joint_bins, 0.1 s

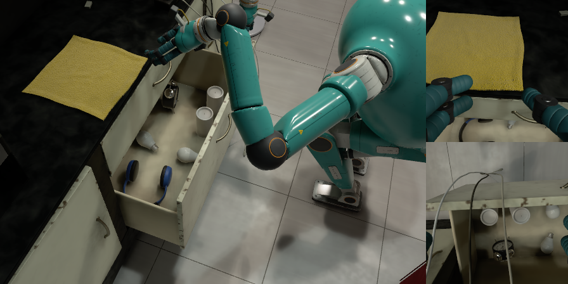R joints 135 44 -71 103 96 -96 0, 506 14 446, 0 0 -100, 0 100 0, 126, tips 0 -75 146, 12 74 147, -12 74 147. L joints 86 89 -3 118 63 -88 135, 655 340 630, 80 3 -60, 2 -100 -2, 48, tips 0 33 145, 12 -32 146, -12 -32 146. Torso joints 93. Camera 263 1062 1363, 17 -55 -81, -94 -35 4

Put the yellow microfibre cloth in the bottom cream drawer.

128 128 128 128 128 128 128 255 128 128 128 128 128 128 128 128 128 139 124 117 112 129 124 114 97 128 128 128 128 128 128 128 128 128 128
